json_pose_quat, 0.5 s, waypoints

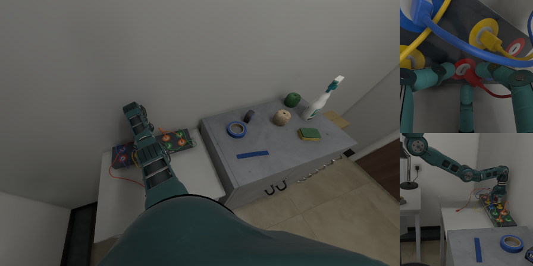R 612 217 75, -1 50 -87, -5 87 50, 30, tips 0 -25 151, 19 11 152, -19 11 153. Base. Camera 100 -16 740, 60 -14 -79, -23 -97 0
{"arm": {"position": [0.612, 0.217, 0.075], "rotation": [0.001, -0.024, 0.966, 0.256], "gripper": 0.030, "thumb": [0.000, -0.025, 0.151], "index": [0.019, 0.011, 0.152], "middle": [-0.019, 0.011, 0.153]}, "base": [0.000, 0.000, 0.000]}

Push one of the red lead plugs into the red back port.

{"arm": {"position": [0.614, 0.218, 0.073], "rotation": [0.005, -0.034, 0.972, 0.233], "thumb": [0.000, -0.026, 0.153], "index": [0.019, 0.012, 0.152], "middle": [-0.019, 0.012, 0.153]}, "base": [0.000, 0.000, -0.001]}
